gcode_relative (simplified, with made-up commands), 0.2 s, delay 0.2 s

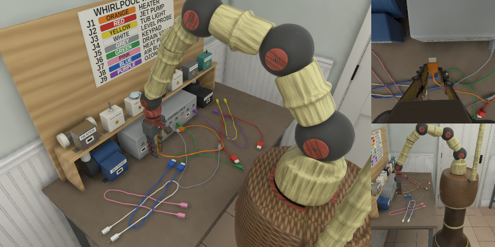R 602 -142 930, 0 -1 -100, -24 -97 1, 26. Base. Camera 147 568 1777, 31 -70 -64, -92 -40 -1

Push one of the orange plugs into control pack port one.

G91 G1 X8.0 Y-2.6 Z-9.4 A0.0 B0.0 C0.0 S17.7
